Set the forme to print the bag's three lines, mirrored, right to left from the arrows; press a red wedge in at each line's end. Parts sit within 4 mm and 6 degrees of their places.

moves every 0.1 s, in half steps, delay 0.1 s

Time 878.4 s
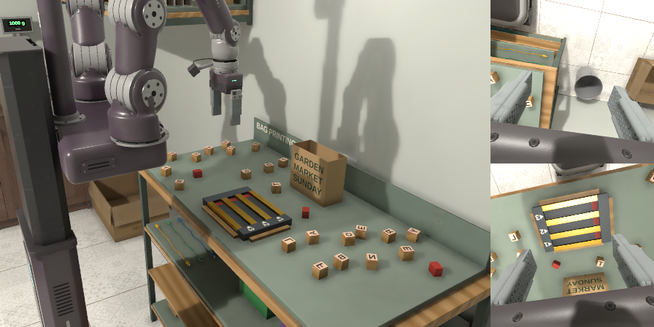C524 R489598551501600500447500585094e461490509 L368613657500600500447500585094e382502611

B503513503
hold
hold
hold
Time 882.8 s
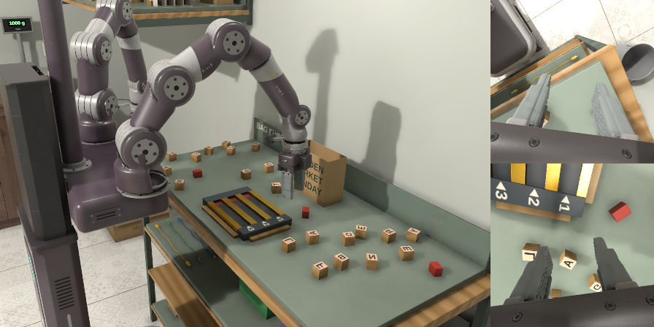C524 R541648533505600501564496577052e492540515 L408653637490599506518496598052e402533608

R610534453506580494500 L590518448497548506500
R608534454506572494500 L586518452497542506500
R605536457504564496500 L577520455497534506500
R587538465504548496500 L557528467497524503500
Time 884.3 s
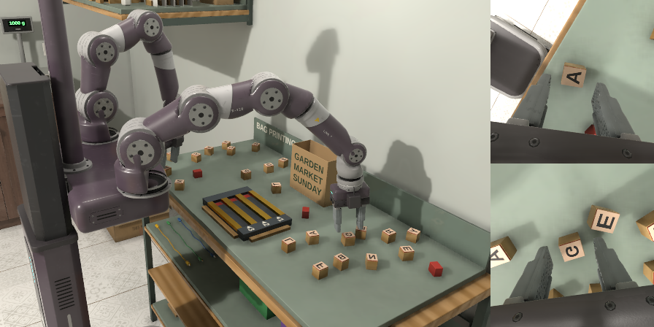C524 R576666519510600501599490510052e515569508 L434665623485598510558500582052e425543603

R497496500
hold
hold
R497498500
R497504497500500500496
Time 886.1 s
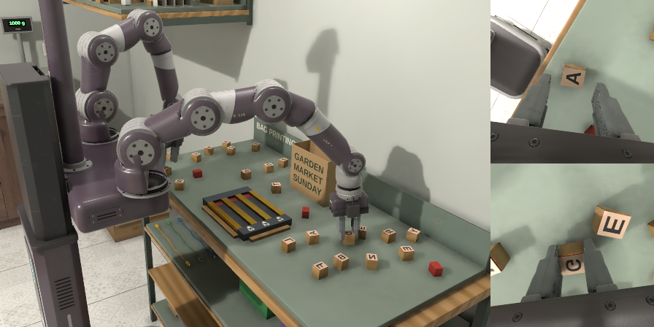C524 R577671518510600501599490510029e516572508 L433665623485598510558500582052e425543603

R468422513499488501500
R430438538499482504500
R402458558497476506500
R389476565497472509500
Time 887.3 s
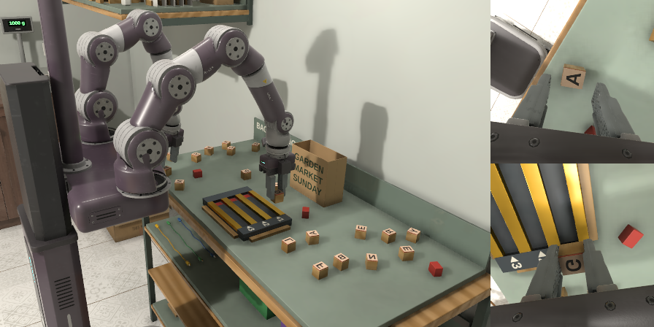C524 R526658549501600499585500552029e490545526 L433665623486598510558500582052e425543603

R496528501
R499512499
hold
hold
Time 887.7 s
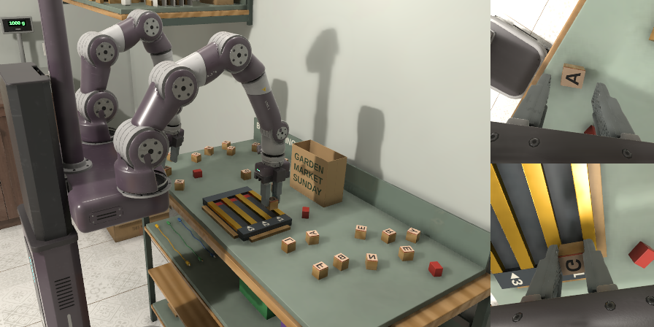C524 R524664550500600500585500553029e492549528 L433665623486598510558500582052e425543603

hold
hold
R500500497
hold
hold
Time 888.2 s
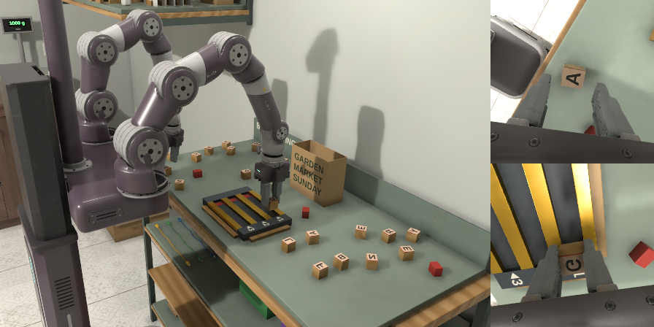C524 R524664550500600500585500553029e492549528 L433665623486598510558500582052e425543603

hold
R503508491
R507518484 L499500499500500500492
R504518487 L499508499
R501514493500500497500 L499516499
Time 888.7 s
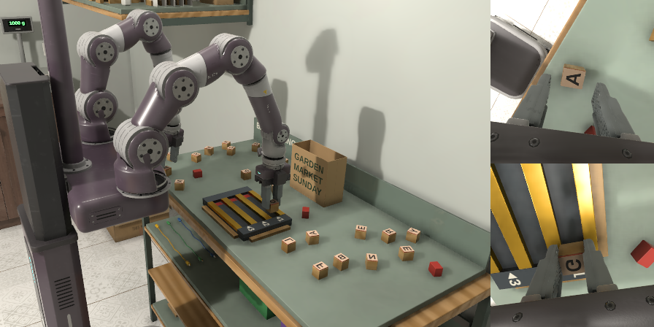C524 R524666548500600500585500553029e493550528 L433665623486598510558500582045e425543603

R501512496 L497522500
R501512496 L494524500
R501512493 L496522501501502499500
R501510493 L496518501
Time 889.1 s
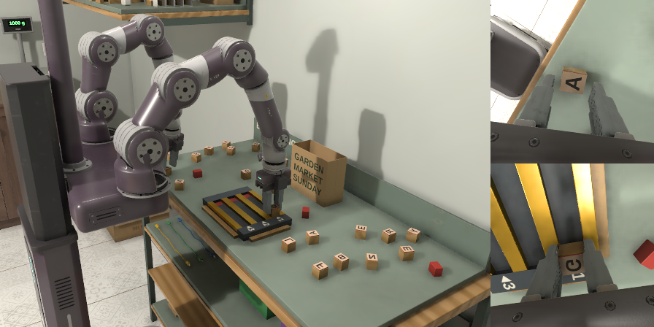C524 R525669547501600500585499553029e495552528 L433670623485598510558501582044e427547605

L497510500
R500502497500500500510 L497506500500500500460
R500502497499500501507 L499502499500500500460
L499500499500500500471
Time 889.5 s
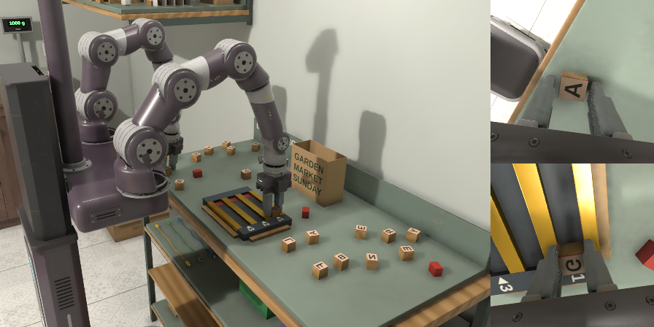C524 R525670547501600500585499553030e495553528 L432673624486598510558500581029e427550605

R499498499
R497494500 L499496499
R497480500 L501482496
R500464497501496499500 L506462494500498500500
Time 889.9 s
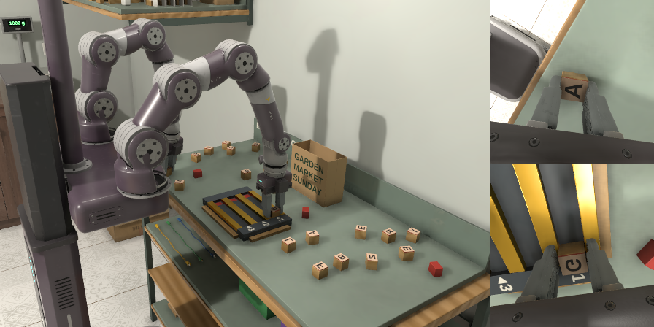C524 R525671547500600499585500553036e495553528 L432673624486598510558500581029e427550605

R513450487503478500500 L511438491500486497500
R528444474501456501500 L521424481500470494500
R543460458499434501500 L552436455501450493500
R553480448499420501516 L584458431501432490500
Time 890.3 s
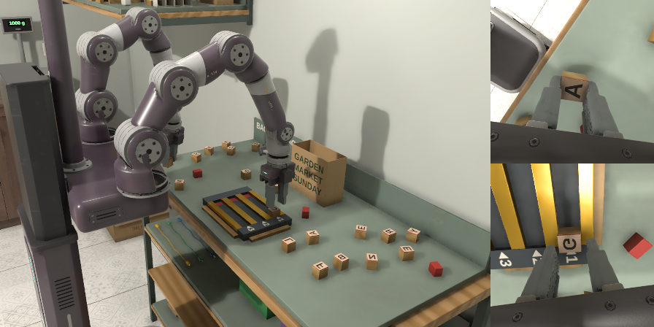C524 R528661544501600500575499567036e493547524 L435661622487599509549498587029e424539601

R559490448500412500500 L601476419501420487500
R554494450500410500500 L599488421498416487500
R549494453500410500500 L592494425496414487500
R546494455500412500500 L585496429496414487500
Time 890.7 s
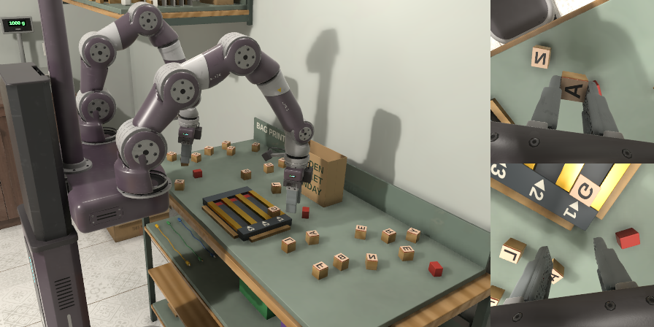C524 R540658533500600500521500598052e498548517 L455655607491599505495494600029e429537590

R547494457501412499500 L584496431496412490500
R550494454500410500500 L582498432494412492500
R552494453499410499500 L582498432493412493500
R553494451500414497500 L582500432493412493500
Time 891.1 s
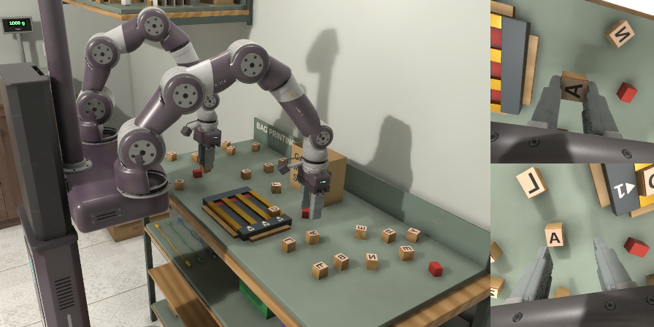C524 R551657523500600500456500590052e503551511 L473654592496600499436498577029e437540584

R552494450501422499500 L585500432491412494500
R549496453500434500500 L587500431490412496500
R540496461499454499500 L589500428489412497500
R529496473499474499500 L595502425487414499500
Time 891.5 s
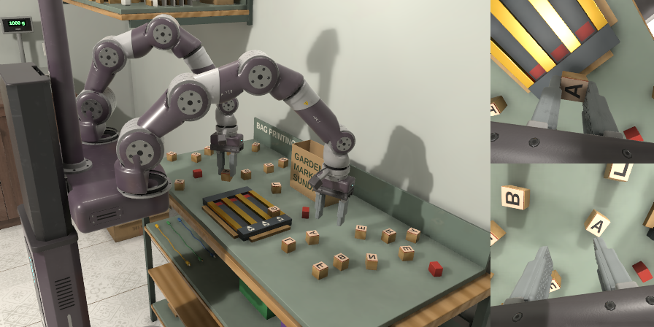C524 R563656513500600500414499551052e509556504 L492654577502600493403503522029e445545578

R514496486499488499500 L599502421487418499500
L599506421489424500500
L581520434489444500500
L557534452492462500500
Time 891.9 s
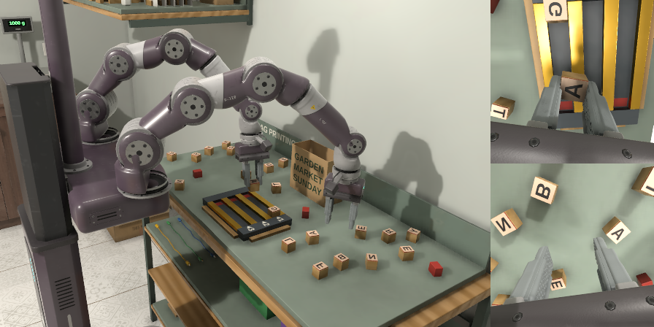C524 R567656509500600500408500539052e511559502 L513655561507599488407502462029e455554571

L529540475496480499500
L508536491
L497522500500498497500
L496508501
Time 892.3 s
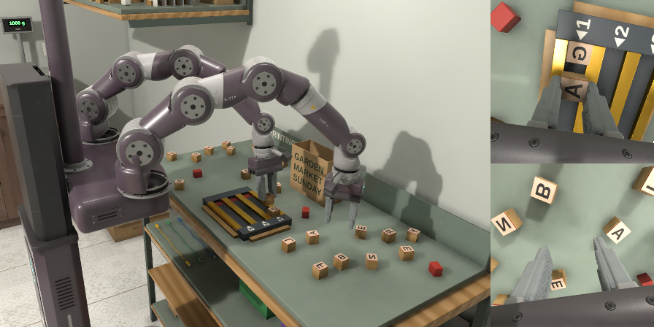C524 R567656509500600499408500539052e511558503 L521663554509599485415500447029e461564568

hold
hold
L500504494
L503510489497500500500
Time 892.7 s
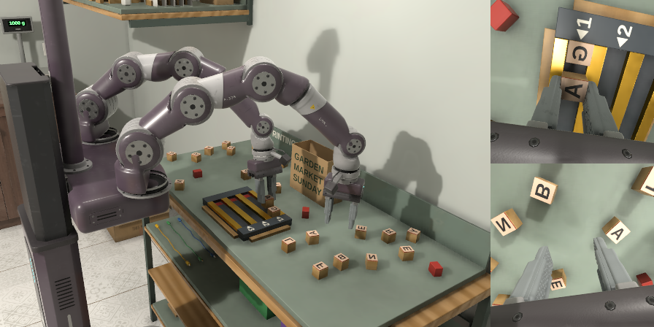C524 R567656509500600499408500540052e511559503 L521664555510599486415500447029e461564568

L501512490
L500512494
L500512497
L500512497
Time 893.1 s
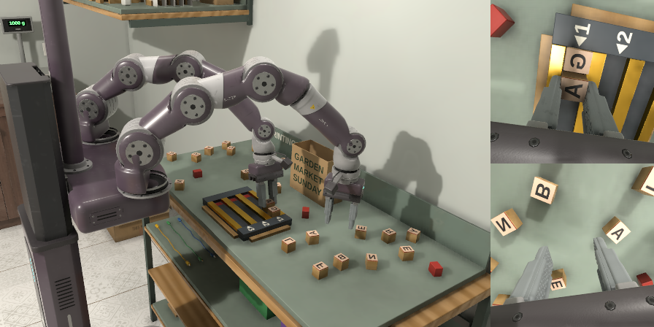C524 R567656509500600499408500540052e511559503 L522667553509598485415500447029e462567567

L500510497
L500508497
L500502497
L499500499500500500510
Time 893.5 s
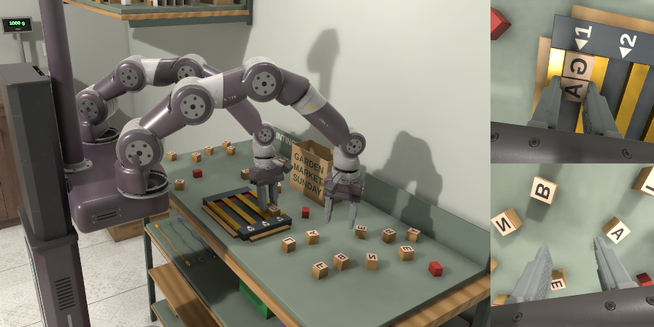C524 R567656509500600499408500540052e511559503 L522669552509598485415500447029e463569566

L499500499500500500507
R499498501 L497498500
R507496507500494497500 L497480500
R517496514496488493500 L496462504499498499500
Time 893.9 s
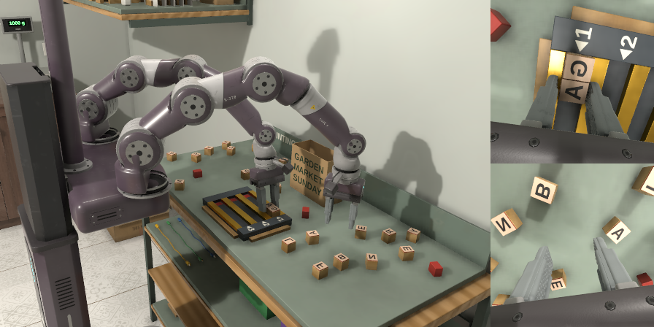C524 R567656509500600499408500540052e511559503 L522669552509598485415500447036e463570566

R527498521491480489500 L490452524500496500500
R534498525486470486500 L482454550501494501500
R543498528481460482500 L476466585503490503500
R549498530476454479500 L468482614504486504516
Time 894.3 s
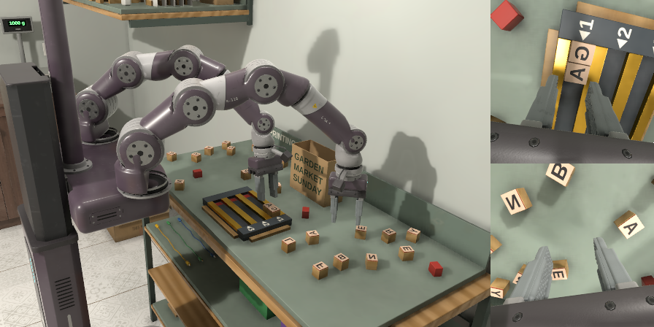C524 R573656513507600494404509525052e512561507 L521661557510598485417500444036e460562569

R550498532470448479500 L464492626504482504500
R551496530466446478500 L461496629506480506500
R553496529463446481500 L462496631507480504500
R554496530460448484500 L464496629507478504500
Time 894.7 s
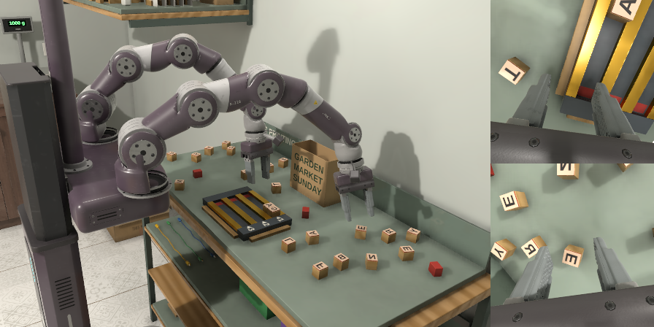C524 R585656519527594480404524485052e512566515 L514659582509599489425499434052e456557582

R557500530459452485500 L462498631509476506500
R556504526460458486500 L462500631509476506500
R545516511469468489500 L462500631510476504500
R534526494479480493500 L462498631510474504500
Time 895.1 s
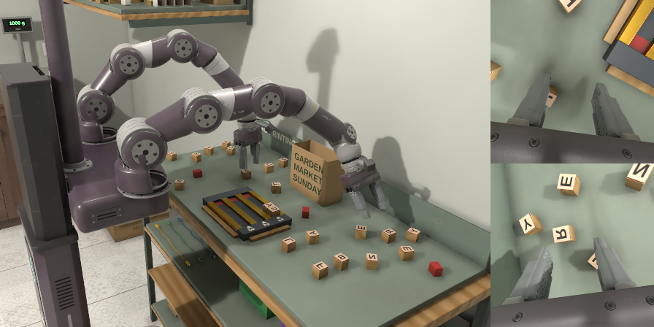C524 R597657525545583466418522446052e513577523 L506658610507600495437500423052e453556595

R522526486489490497500 L462498628509476503500
R514520488 L462500631509476503500
R506508494 L462500631510478501500
L462502631510478501500
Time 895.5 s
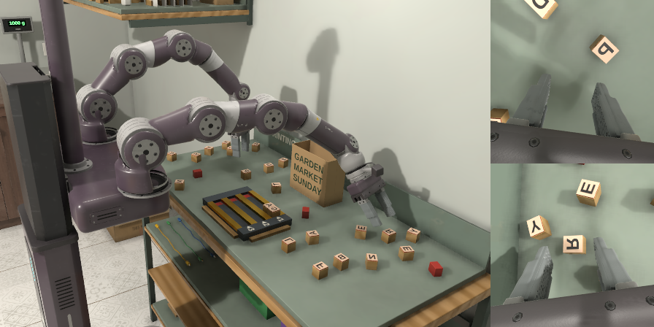C524 R603662524550578462424518437052e516586523 L499658638505600501452503413052e449559609

L464502629507480501500
L465504628507484501500
L468512608506488500500
L474522584506490500500
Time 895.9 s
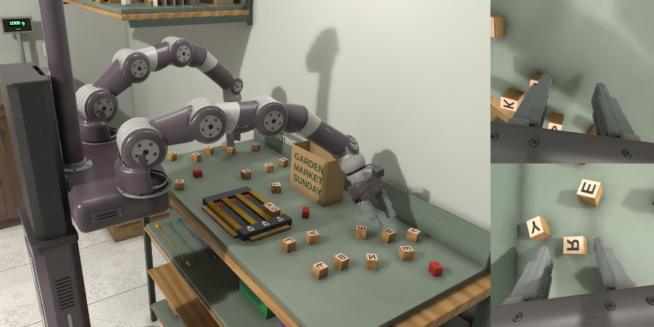C524 R603662524550578462425518437052e516587523 L491659665503600506464507407052e445566622

L487530548
L496532518
L500520503
hold
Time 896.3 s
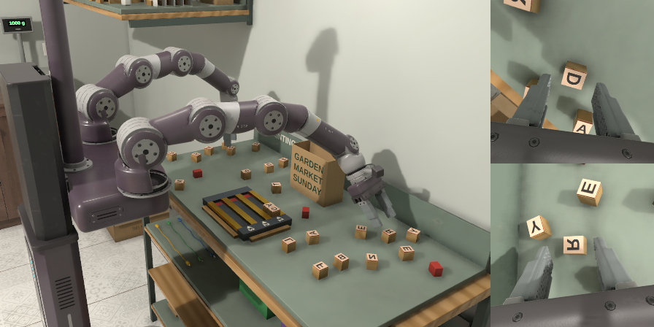C524 R603662524550578462425518437052e516587523 L488665677503600508469509405052e444575628

L499500499
hold
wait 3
L499496496
hold
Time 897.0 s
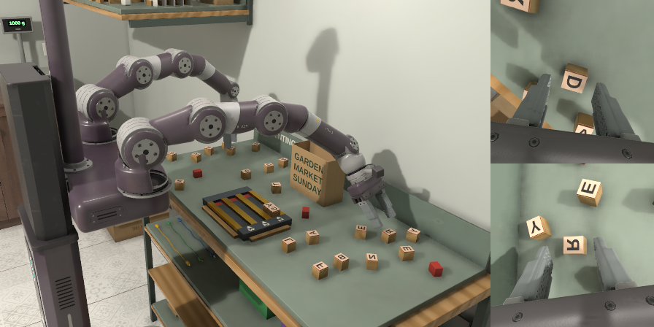C524 R603662524550578462425518437052e516587523 L488666677503600509469509406052e444576628

hold
hold
R506512491
R515526484500498497500
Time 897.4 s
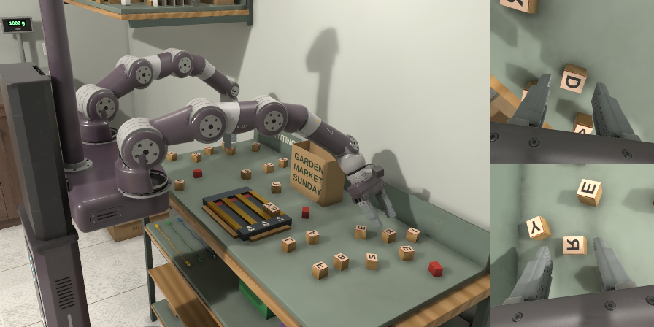C524 R603663524550578462425518437052e516587523 L489666677503600509469509406052e444575628

R519536480
R522534480
R515524484
R507512493500500500460
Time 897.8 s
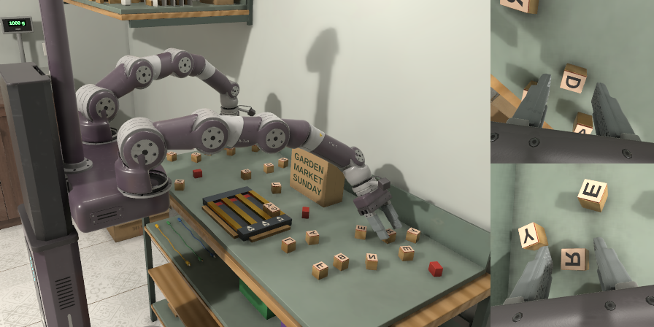C524 R608670520551577462425519436052e517597521 L489666677503600509469509406052e444575628

R500502497500500500460
R497500497500498500460
hold
hold
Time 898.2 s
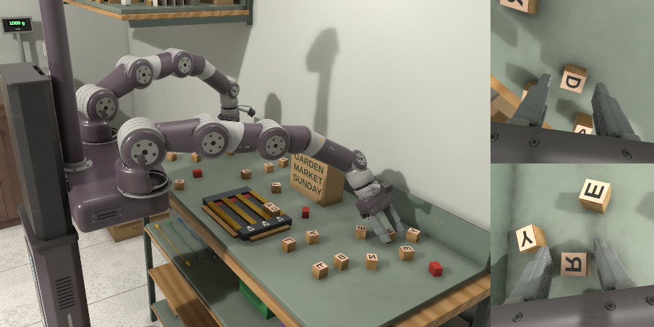C524 R609671519551577463426518436052e518602520 L488666677503600509469509406052e444575628

R496496499500502500460
hold
hold
R494496500
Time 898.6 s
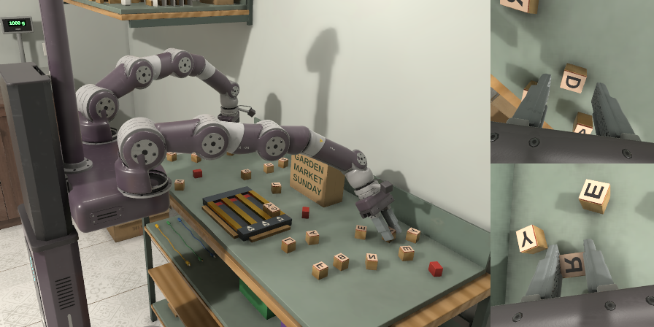C524 R609671519551577462425518436029e518602520 L489666677503600509469509406052e444575628

R487484504
R479468510503502500500
R469444517514514497500
R459430525528528497500
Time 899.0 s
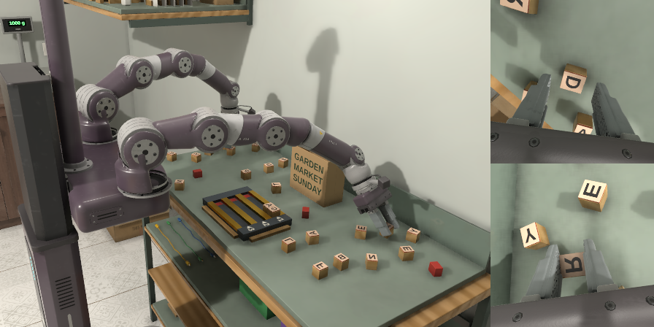C524 R606667521551578463424520438029e517596521 L489666677503600509469509406052e444575628

R442434531542544499500
R427450535552558501500
R417470537555566503500
R417484534552570506500
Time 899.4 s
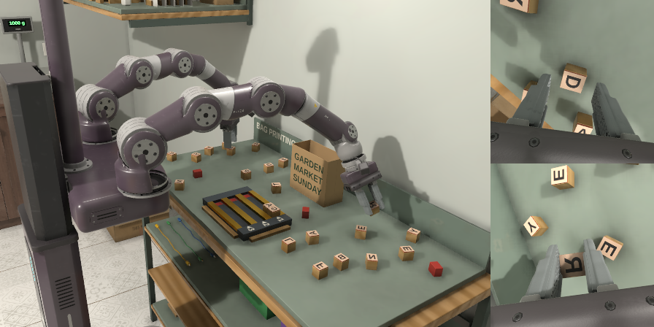C524 R594655528542587474410536477029e513574521 L488666677503600509469509406052e444575628

R421490532550570509500
R424494532550572512500
R427496532547574515500
R428498531543576519500
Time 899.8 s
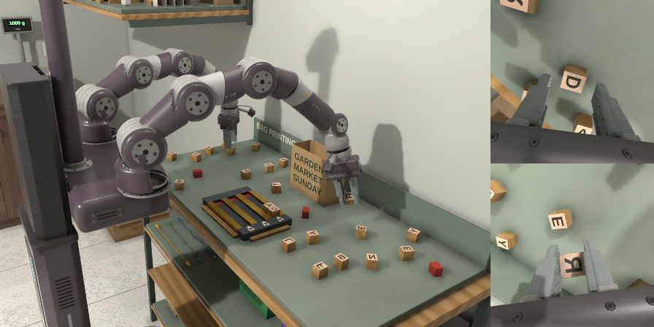C524 R578654535527596491412528538029e508562520 L489666677503600509469509406052e444576628

R428498531539576523500
R430498529536576526500
R431498531533576529500
R431498531530576532500
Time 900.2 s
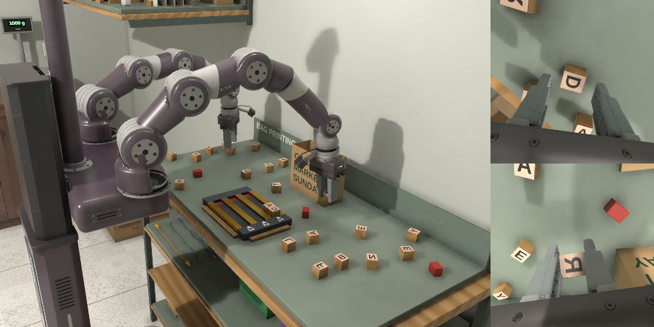C524 R563654542510599508445499584029e505556518 L489666677503600509469509406052e444576628

R430498529527574535500
R428496531525574538500
R427496532519574541500
R427498532516574544500
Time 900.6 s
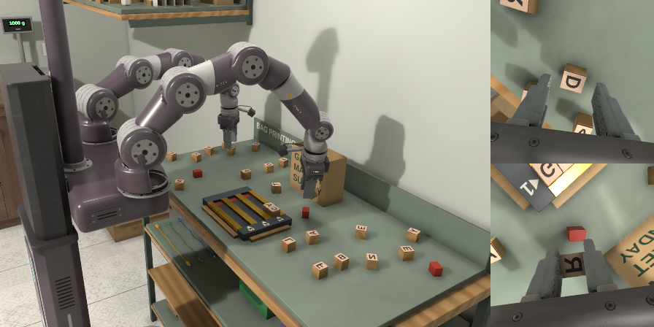C524 R548654548494597525500475597029e502553516 L488666677503600509469509406052e444576628

R423498534515572548500
R419498535512570551500
R411498537508568555500
R410502538505562555500
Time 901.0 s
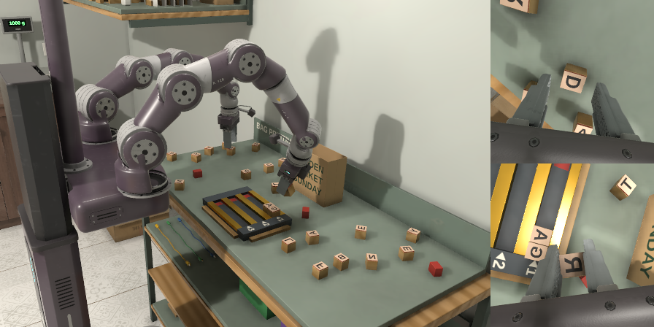C524 R531654556479589541558478578029e501551516 L489666677503600509469509406052e444576628

R421516532505550547500
R441532524502536535500
R468540513500520520500
R487536504
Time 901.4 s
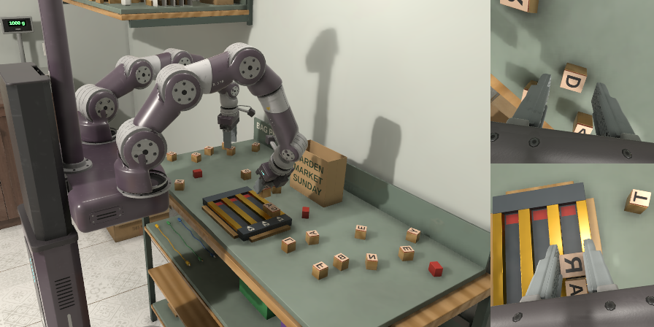C524 R516659562468579551584499554029e501554518 L488666677503600509469509406052e444576628

R497520500
R499506499
hold
hold
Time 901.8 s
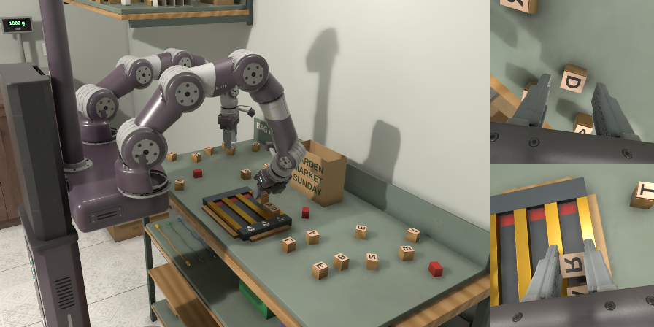C524 R516663562468579552585500553029e502557519 L488666677503600509469509406052e444576628

R503506494
R505514489501498499500
R504516490
R501514493
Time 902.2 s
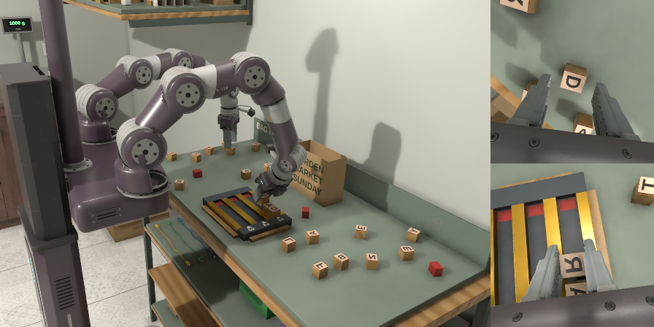C524 R516665561467579552584499554029e503559518 L488666677503600509469509406052e444576628

R500512494499500499500
R500512494
R501510496
R503506494
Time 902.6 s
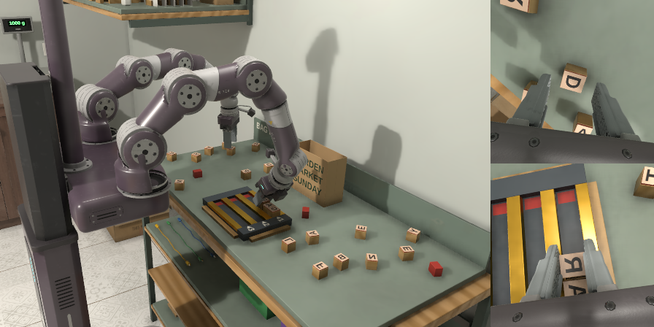C524 R517668560468579552584499554029e505561518 L488666677503600509469509406052e444576628

hold
hold
hold
L496510499500498500496
L496522499500496500500
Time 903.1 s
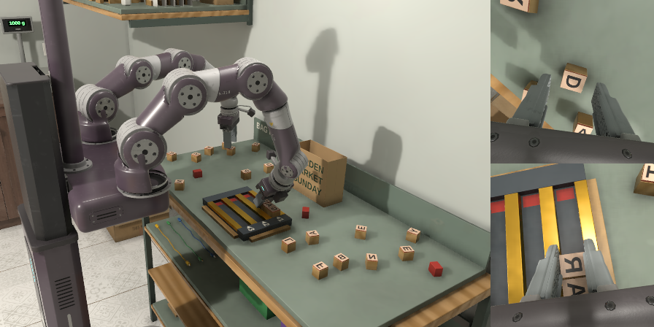C524 R517669560468579552584499554029e505562518 L488666677503600509469509406052e444576628

L497528500
L499528501
L497520500501500499500
R500498497500500500510 L499510499501500499460
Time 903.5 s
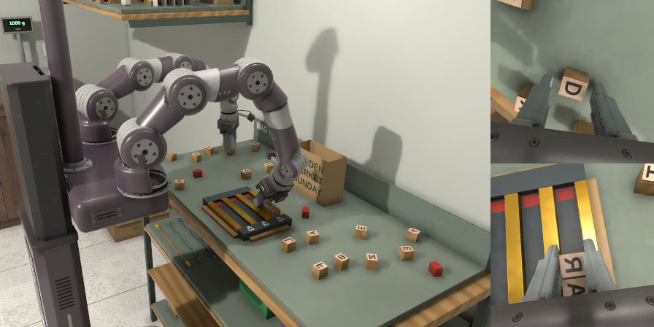C524 R517669560468579552584499554029e505562518 L488672677503600509470509405048e445580629

R500498497500500500507 L499500499500500500460
L499498499500500500490
L499498499500500500490
R497496500 L499496499500500500490
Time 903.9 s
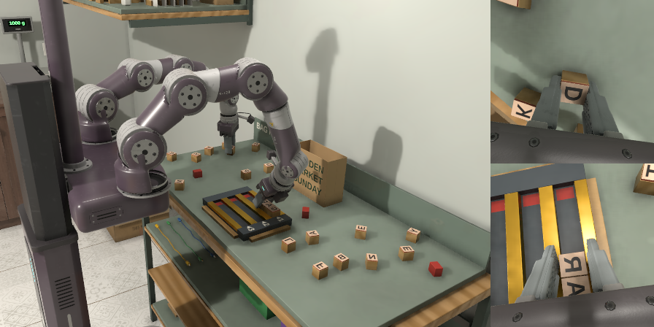C524 R517669560468579552584499554036e505562518 L488673677503600509470509405029e445581629

R496480499 L499482496
R501462496 L497462494
R520450488496506499500 L497438492500502500500
R542448477487514499500 L498424482500506500500
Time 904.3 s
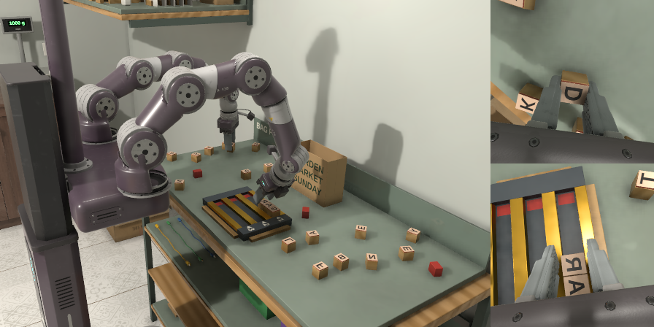C524 R518664559468580551584499554036e504559517 L488668677503600509470510405029e444578629

R579462459480522497500 L509434445499510501500
R611484443473530496516 L520454405497514503500
R626498436470540493500 L526472381499518504500
R629502436467546491500 L529482375497522503500
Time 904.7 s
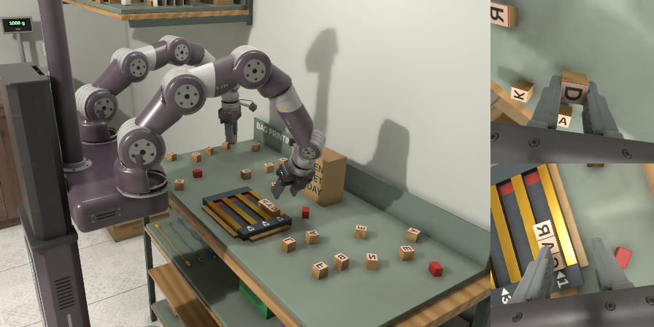C524 R537657550479588543593505536052e504554513 L491656663503600509462509408029e444564621

R628502434467548488500 L526490375494522503500
R629502436470548485500 L524494375494524503500
R628502437474546483500 L526496375494526503500
R624504439480542483500 L528498374494526503500
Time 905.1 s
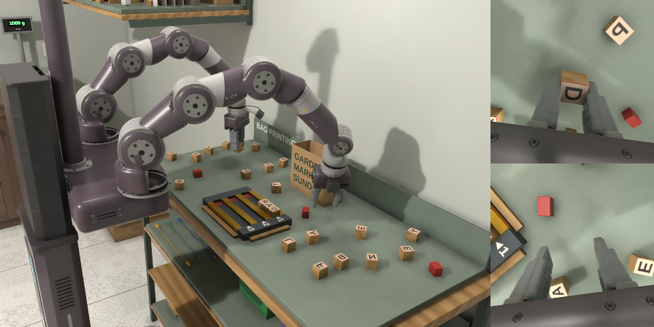C524 R565657536499596527600501501052e510560509 L497654636502600507446507416029e447556607

R608512449484534485500 L528500374494526503500
R584522462490524487500 L528500374496526501500
R549530481494514492500 L526500375496526501500
R518532498 L526502375496524501500
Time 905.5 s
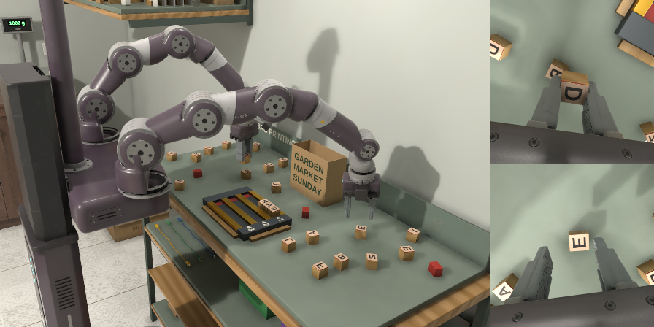C524 R586661526512598516597492479052e517572507 L504654610501600504431504428029e451553594

R503522506 L525502377496522501500
L525502377496522501500
L525504377496520501500
L525508382494516500500
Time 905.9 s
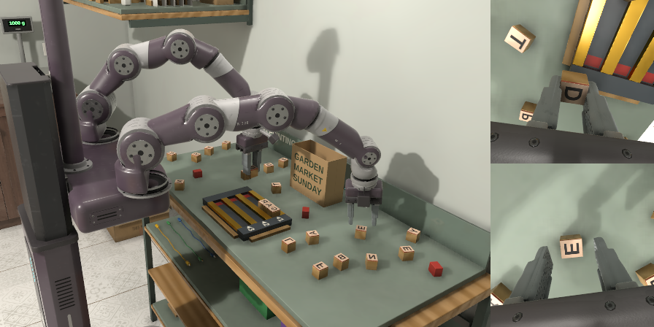C524 R588665526513598515597491478052e519578507 L510655583500600502420501440029e455554580

L520522408496512499500
L513536438497508500500
L505542469
L501536490499502499500
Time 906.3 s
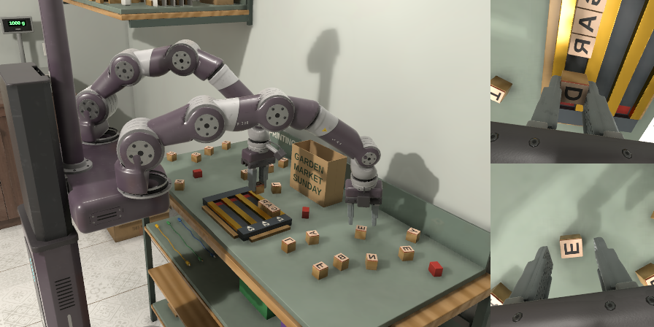C524 R588665526513598515597490478052e518578507 L514661566499600501416500446029e459560570

L499520499
L497506500
hold
hold
